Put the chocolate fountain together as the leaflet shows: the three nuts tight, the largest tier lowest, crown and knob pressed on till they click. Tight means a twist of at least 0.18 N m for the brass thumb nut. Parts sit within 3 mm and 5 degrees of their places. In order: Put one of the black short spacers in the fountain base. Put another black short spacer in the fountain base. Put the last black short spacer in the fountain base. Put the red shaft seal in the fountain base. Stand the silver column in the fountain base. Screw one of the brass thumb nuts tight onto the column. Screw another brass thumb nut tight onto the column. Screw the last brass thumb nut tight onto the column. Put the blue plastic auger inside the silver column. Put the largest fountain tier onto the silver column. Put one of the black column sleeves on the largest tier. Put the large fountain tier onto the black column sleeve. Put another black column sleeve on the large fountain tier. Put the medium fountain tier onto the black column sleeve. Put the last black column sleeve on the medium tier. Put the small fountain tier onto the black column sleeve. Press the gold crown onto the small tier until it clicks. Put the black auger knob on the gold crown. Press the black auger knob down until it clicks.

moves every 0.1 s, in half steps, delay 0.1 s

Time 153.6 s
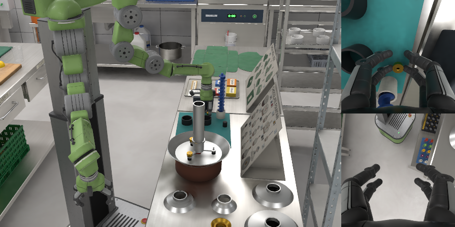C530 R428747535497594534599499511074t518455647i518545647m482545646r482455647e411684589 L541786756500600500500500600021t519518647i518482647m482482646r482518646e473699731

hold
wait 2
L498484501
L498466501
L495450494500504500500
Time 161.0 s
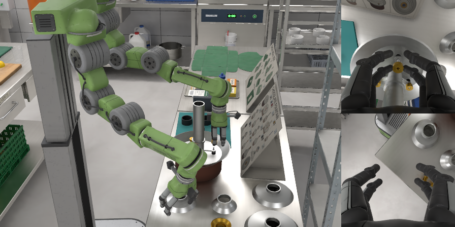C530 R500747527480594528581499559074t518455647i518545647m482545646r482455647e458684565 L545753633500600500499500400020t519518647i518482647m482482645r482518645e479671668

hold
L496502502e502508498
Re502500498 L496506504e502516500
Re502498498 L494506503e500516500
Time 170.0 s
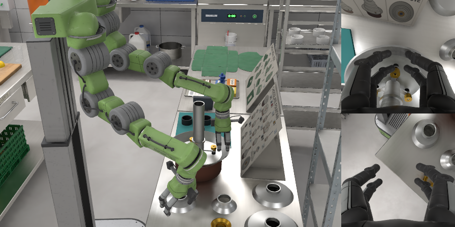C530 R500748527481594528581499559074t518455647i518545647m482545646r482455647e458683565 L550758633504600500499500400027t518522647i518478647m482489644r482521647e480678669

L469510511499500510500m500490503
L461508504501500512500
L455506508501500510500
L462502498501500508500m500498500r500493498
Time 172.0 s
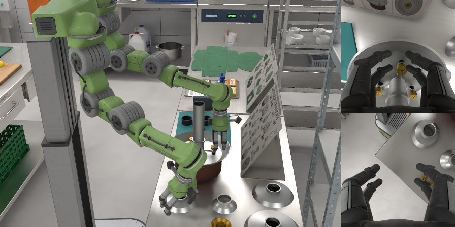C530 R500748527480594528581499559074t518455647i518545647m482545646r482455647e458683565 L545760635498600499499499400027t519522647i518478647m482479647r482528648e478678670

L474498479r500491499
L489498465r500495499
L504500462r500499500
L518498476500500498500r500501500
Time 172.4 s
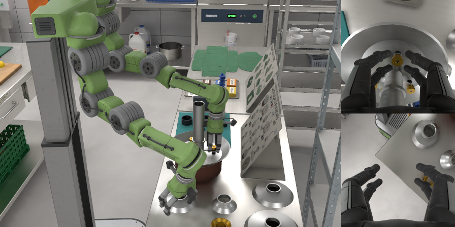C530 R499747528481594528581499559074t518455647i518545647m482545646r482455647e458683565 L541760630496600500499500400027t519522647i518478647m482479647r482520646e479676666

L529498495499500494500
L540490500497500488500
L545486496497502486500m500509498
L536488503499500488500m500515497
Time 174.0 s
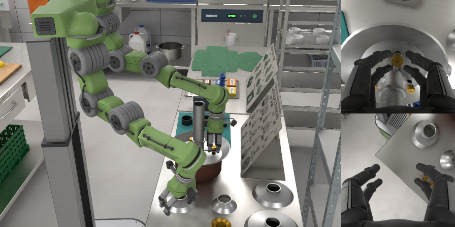C530 R499747528481594528581499559074t518455647i518545647m482545646r482455647e458683565 L541760630495600500499500400028t519522647i518478647m482479646r482520646e480676666

L529498493501500492500
L538490500497500488500m500503500r500501500
L543488496497500488500m500510499
L534488503497500490500m500515498
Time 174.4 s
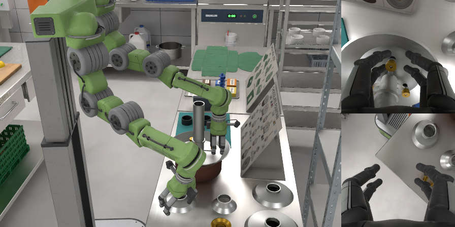C530 R499747528481594528581499559074t518455647i518545647m482545646r482455647e458683565 L546760629500600501500501400028t519522647i518478647m482467648r482521646e483675665

L518490522499500492500m500516497
L504496539m500513497
L494502544500500500500m500503499
L483508531499500506500m500497500
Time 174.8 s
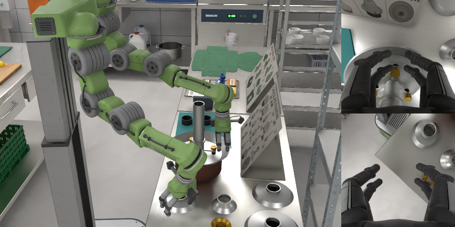C530 R499748527481594528581499559074t518455647i518545647m482545646r482455647e458683565 L550758633504600500499500400027t518521646i518478647m482483646r482521646e481676669

L471510511501500510500m500495501
L461508504501500510500
L455506508501500510500
L460502498r500493499
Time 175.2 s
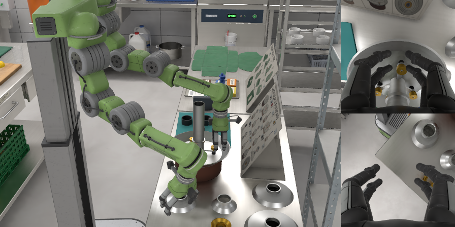C530 R500748527480594528581499559074t518455647i518545647m482545646r482455647e458683565 L545760635498600500500500400027t519522647i518478647m482479646r482528647e478677670

L474498481500502504500r500491499
L486498479r500495499
L495500489500500502500r500499500
Lr500501500
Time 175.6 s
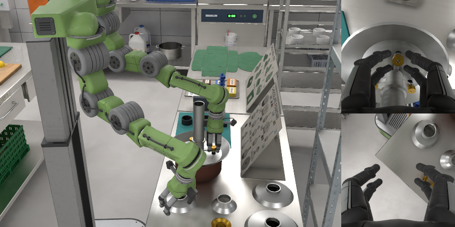C530 R499747528481594528581499559074t518455647i518545647m482545646r482455647e458683565 L540760632495600500499500400027t519522647i518478647m482479646r482520646e478676668

L500498502
Le506488497
L499496494r500501500
L502498480
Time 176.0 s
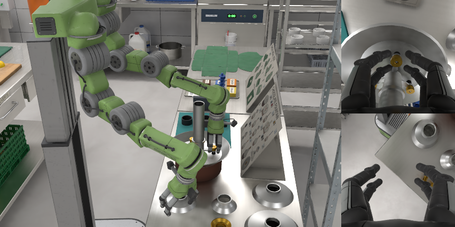C530 R500747527480594528580499559074t518455647i518545647m482545646r482455647e458683565 L541760631495600500499500400027t519522647i518478647m482479646r482521646e479674667

L512502483500500496500
L526498496501500492500
L536492501499500490500
L545488496497500488500
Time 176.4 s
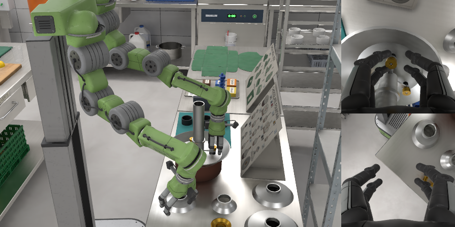C530 R499747527481594528581499559074t518455647i518545647m482545646r482455647e458683565 L544760629498600501499501400027t519522647i518478647m482471648r482521646e482673665

L536488503499500488500m500510498
L518490524m500513498
L502496538m500509498
L492502543m500501500
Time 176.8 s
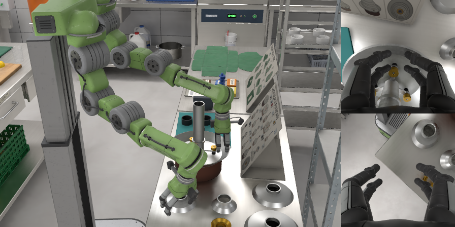C530 R500748527480594528581499559074t518455647i518545647m482545646r482455647e458683565 L550758632504600501499501400027t518521646i518478647m482480646r482521646e482674667

L481506530499500506500m500498500
L471508511499500510500
L459510504501500512500
L453508508501500510500r500493499
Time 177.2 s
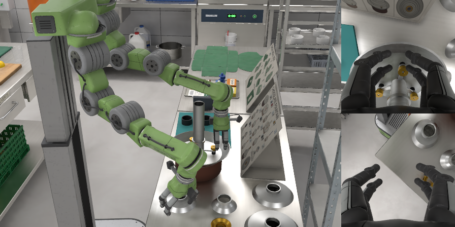C530 R500747527480594528581499559074t518455647i518545647m482545646r482455647e458683565 L547759635500600499500499400027t519522647i518478647m482479646r482528648e480675670

L460504500501500508500r500490498
L474500481r500488498
L491496467r500495499
L504498462500502500500r500500501
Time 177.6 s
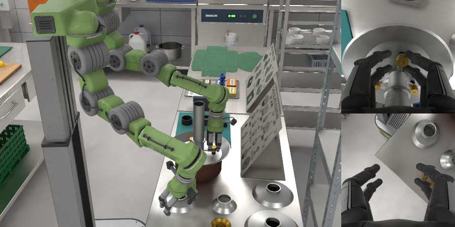C530 R499747528481594528581499559074t518455647i518545647m482545646r482455647e458683565 L540760633495600500500500400027t519522647i518478647m482479646r482520646e479675668

L518500476500502496500r500502500
L529500495501500494500r500502500
L536492499499498490500
L543486496497500486500m500505500
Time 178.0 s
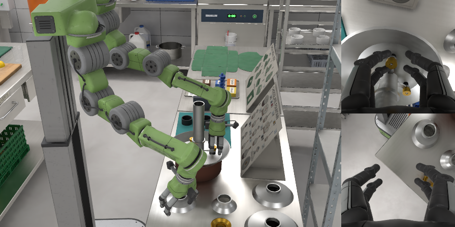C530 R499747527481594528581499559074t518455647i518545647m482545646r482455647e458683565 L543761629497600502500502400027t519522647i518478647m482472647r482521646e482673665

L536486505497502488500m500511498
L520492524499502492500m500513498
L505496537m500510498
L494502544500498500500m500502500
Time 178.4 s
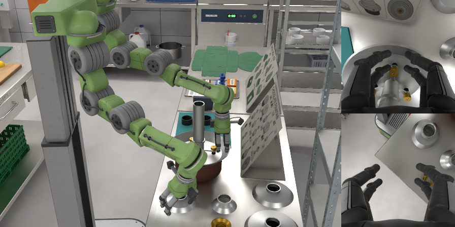C530 R500748527480594528581499559074t518455647i518545647m482545646r482455647e458683565 L550758631504600500499500400027t518521646i518478647m482480646r482521646e481674667

L481506530499498506500m500498500
L469508511499500510500
L459510506501500512500
L449508509501502510500
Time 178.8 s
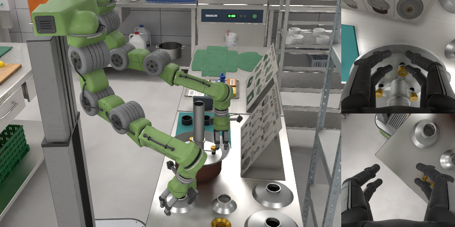C530 R500748527480594528581499559074t518455647i518545647m482545646r482455647e458683565 L547760635499600499500499400027t519522647i518478647m482479646r482528648e480675670

L456502500501502508500r500490498
L474498481r500488498
L492498477r500494499
L509500489r500499500
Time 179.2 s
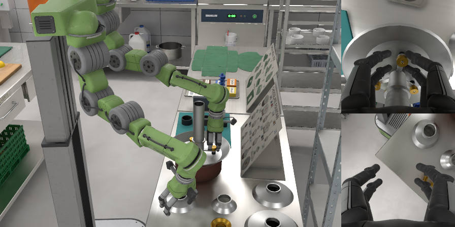C530 R499747527481594528581499559074t518455647i518545647m482545646r482455647e457683565 L540760633495600500500500400027t519522647i518478647m482479646r482520646e478675668

L520500500500500496500r500502500
L526500502501500494500
L518498504499492494500
L505494507499480494500
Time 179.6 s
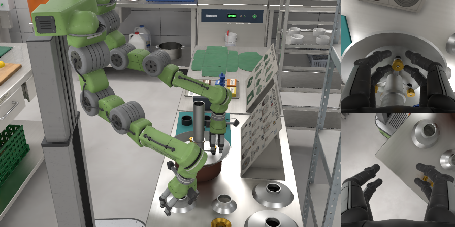C530 R500748527480594528581499559074t518455647i518545647m482545646r482455647e458683565 L545761632497600501501501400027t519522647i518478647m482479646r482521646e481674667

L495496508501472494500
L495496506500470496500
L495498506500480500500
L500500504500492500500
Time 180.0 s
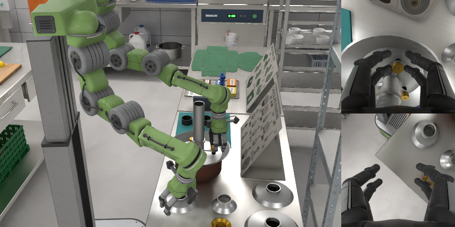C530 R499747527481594528581499559074t518455647i518545647m482545646r482455647e458683565 L545760633500600500520500402027t519522647i518478647m482478646r482521646e480674668

L500500502500498500500
hold
hold
hold
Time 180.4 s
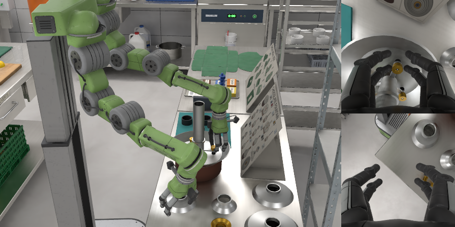C530 R500748527480594528581499559074t518455647i518545647m482545646r482455647e458683565 L546760633500600500522500402027t519522647i518478647m482478646r482521646e480674668

hold
L496498504
L496498504
hold
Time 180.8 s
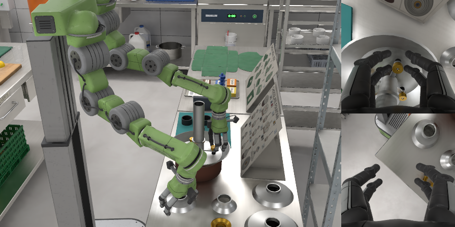C530 R499747527481594528581499559074t518455647i518545647m482545646r482455647e458683565 L545760633500600500522500402027t519522647i518478647m482478646r482521646e480674668

hold
L498498502500504500500t500496500i500504500m500503500r500497500e500508500
L498498500500512500500t500491500i500510500m500509500r500492500
L496498498500526500500t500496499i500505498m500505499r500496499
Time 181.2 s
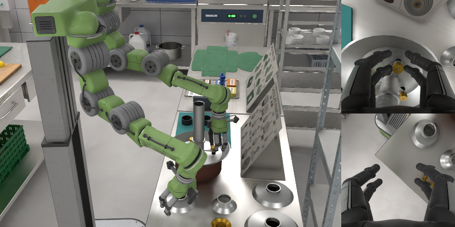C530 R500747527481594528581499559074t518455647i518545647m482545646r482455647e458683565 L545760633500600500518500402020t519518647i518482647m482481647r482520646e479676668

L496498496498538500500t500489495i500518492m500518492r500482493
L497500494498548500500t500480489i500530483m500534482r500467482
L499498494500554500500t500474484i500536476m500543472r500458473
L499496492500558500500t500481488i500525482m500542473
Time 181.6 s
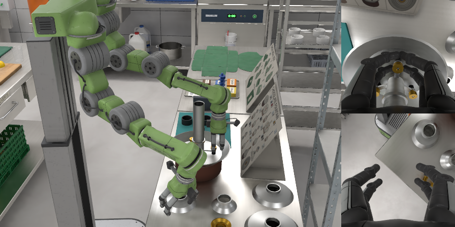C530 R499747527481594528581499559074t518455647i518545647m482545646r482455647e458683565 L545761632500600500483500401000t518507642i518498640m482483646r482517645e479677668

L497496492500558500500t500488492i500517489m500535480r500466481
L495496493500556500500t500494496i500508495m500526487r500474488
L492496495498552500500t500501499i500499500m500517493r500483493
L494496497498532500500t500508502i500489504m500507497r500493498
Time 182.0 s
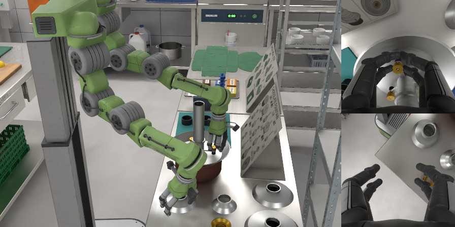C530 R500747527480594528581499559074t518455647i518545647m482545646r482455647e458683565 L544761630500600500445500417000t518509642i518497640m482483646r482517645e479678667

Lt500511504i500484506m500501500r500499500
Lt500504502i500494503m500510497r500491497
Lt500487494i500517491m500527487r500474487
Lt500473485i500535477m500541474r500460475
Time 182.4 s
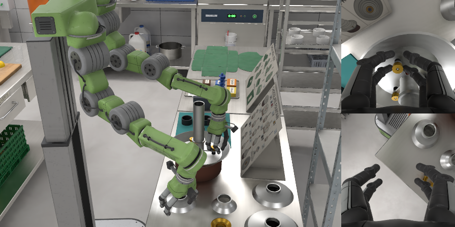C530 R500747527481594528581499559074t518455647i518545647m482545646r482455647e458683565 L544760630500600500441500419006t518513643i518491642m482482646r482517645e479678667

Lt500477487i500531479m500542473r500459474
Lt500486492i500520488m500538477r500463478
Lt500492496i500511494m500530484r500470485
Lt500499499i500502499m500522491r500479491
Lt500506502i500494503m500513496r500488496
Lt500512504i500484506m500503499r500498499
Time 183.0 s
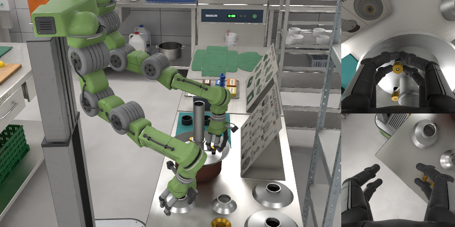C530 R500747527481594528581499559074t518455647i518545647m482545646r482455647e458683565 L544760630500600500441500419000t518510641i518496640m482482646r482517645e479678667

L498498502t500511504i500485506m500502500r500499500
Lt500504502i500493503m500506498r500495498
L498498502t500501501i500497501m500503499r500498499
L498496502t500503501i500495501m500499500r500502500e498508500
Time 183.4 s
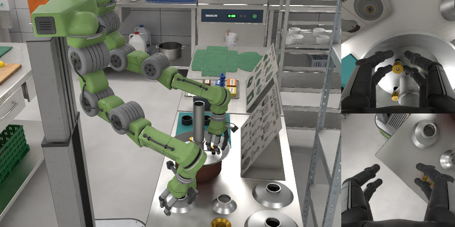C530 R500747527481594528581499559074t518455647i518545647m482545646r482455647e458683565 L544760630500600500441500419019t519519645i518483645m482481646r482518646e479678667

Lt500505502i500493502m500497501r500504501e496512500
Lt500504501m500497501
Lt500501500i500498500
L496500504500498500500m500499500
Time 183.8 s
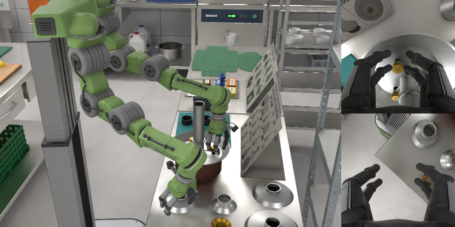C530 R500747527481594528581499559074t518455647i518545647m482545646r482455647e458683565 L545760630500600500441500419030t519523647i518477647m482478647r482522647e479679667

L498498504500492498500
L499498506500480500500t500499500
L499500508500462500500
L499500510500448500500i500500501
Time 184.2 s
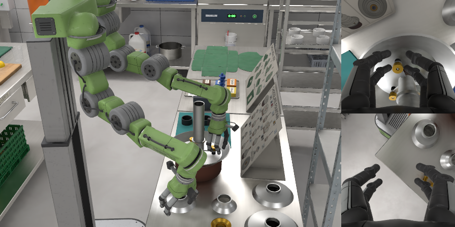C530 R500747527481594528581499559074t518455647i518545647m482545646r482455647e458683565 L545760630500600500455500411028t519522646i518478646m482478647r482522647e479679667

L499500510500438500500
L501498512500434500500
L499498514500436500500i500501500
L497498512500444500500
